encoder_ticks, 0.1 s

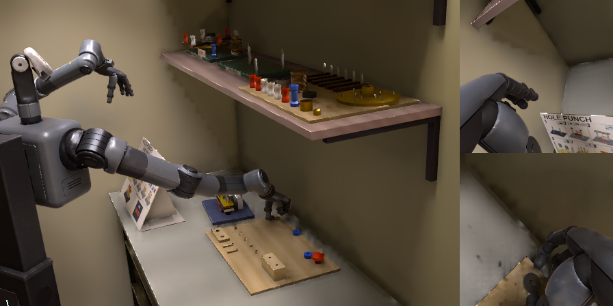R joints 36 48 -43 48 43 -37 40, 677 -519 833, 0 0 -100, 90 -43 0, 19, tips 17 21 108, 26 71 109, 6 44 75, -13 40 66. L joints 82 58 -44 117 71 -101 69, 556 87 1313, 0 0 -100, -100 0 0, 96, tips 17 13 122, 29 -106 123, 6 -107 125, -18 -107 121. Torso joints 739. Base. Camera -1045 -1360 1779, 81 49 -33, 49 -87 -7
2462,2592,1560,2597,2534,1624,2503,19,17,21,108,26,71,109,6,44,75,-13,40,66,2980,2705,1542,3374,2852,893,2836,96,17,13,122,29,-106,123,6,-107,125,-18,-107,121,739,0,0,2048

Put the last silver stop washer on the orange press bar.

2467,2579,1556,2572,2534,1638,2497,20,18,21,108,26,71,109,6,44,75,-13,40,66,2980,2705,1542,3374,2851,893,2836,96,17,13,122,29,-106,123,6,-107,125,-18,-107,121,739,0,0,2048
